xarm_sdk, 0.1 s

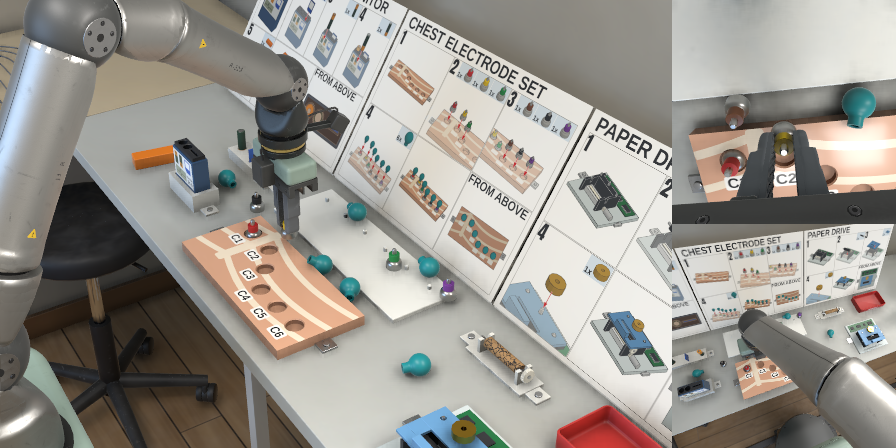R 519 155 898, 0 0 -100, 0 -100 0, 14. Camera -43 -967 1707, 42 73 -55, 86 -51 -2
arm.set_servo_cartesian([519.0, 154.5, 897.6, -180.0, -0.2, 0.0])
arm.set_gripper_position(110)

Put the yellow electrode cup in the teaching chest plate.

arm.set_servo_cartesian([491.2, 156.6, 897.6, -180.0, 0.0, 0.0])
arm.set_gripper_position(0)
